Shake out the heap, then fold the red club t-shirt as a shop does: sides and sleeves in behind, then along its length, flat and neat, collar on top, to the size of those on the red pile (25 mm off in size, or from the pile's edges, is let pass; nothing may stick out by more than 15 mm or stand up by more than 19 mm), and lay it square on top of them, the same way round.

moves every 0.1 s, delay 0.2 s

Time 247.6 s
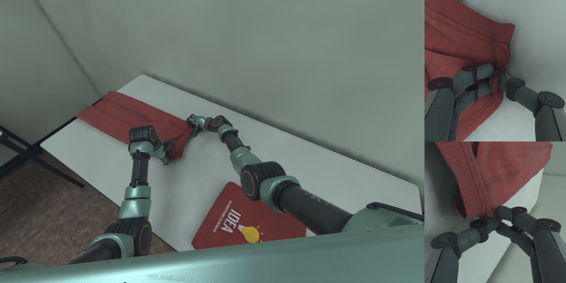C553 R475663400435553554453416526000t500496641i512508645m488507644e536605297 L450672355514597521521518404001t500509642i512490645m488492643e448623264 E494554

L500502502503499500500t500488495i500509496m500508497
L500502502504499501500t500486493i500511495m500511496
L500501501505499501500t500479488i500517492m500517493
L500501500506499501500t500478487i500519491m500518492
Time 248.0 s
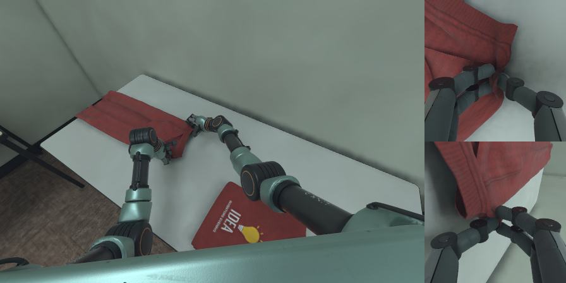C553 R475663400435553554453416526000t500496641i512508645m488507644e536605297 L449672356512596526521523405000t500508643i512491645m488492644e448624262 E494554

L500501501506499501500t500477486
L500501501505499501500m500519491
Li500518491
hold
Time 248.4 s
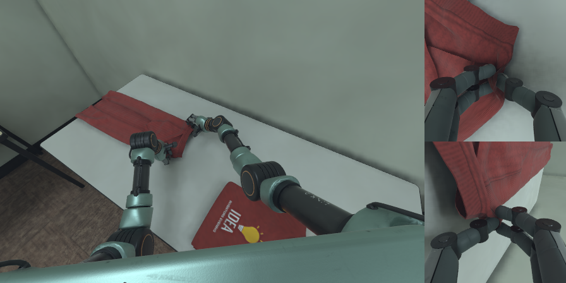C553 R475663400435553554453416526000t500496641i512508645m488507644e536605297 L449672357510594533522530407000t500507642i512492645m488492644e449625259 E494554

L501501500
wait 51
R501495499 L500493498500499497500
R502492499499499500500 L499484496499499495500
R502490499498499501500 L499477496499499494500
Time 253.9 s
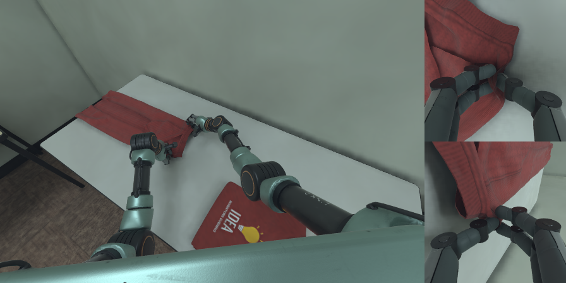C553 R475663400435553554453416526000t500496641i512508645m488507644e536605297 L449672357510593535523532408000t500507642i512493644m488493644e450625258 E494554

R503490499499499501500 L499476496499499494500i500518491
R503490498499499501500 L499477496499498495500
R503489498 L499476495499498495500
R504485497498499501500 L500478495500498495500
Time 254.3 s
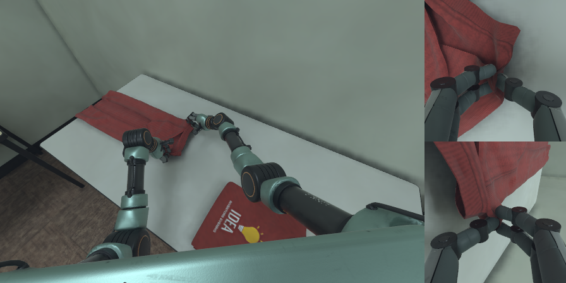C553 R475661400434554553453416527000t500496641i512508645m488507644e536606296 L449665356516593534526529408000t500507642i512493644m488493644e447625258 E494554

R506482495497498500500 L500479495501497495500
R507480493497498500500 L501480495501496495500
R507479493498499501500 L501480494501496495500
R506479493498499501500 L500480494502496496500
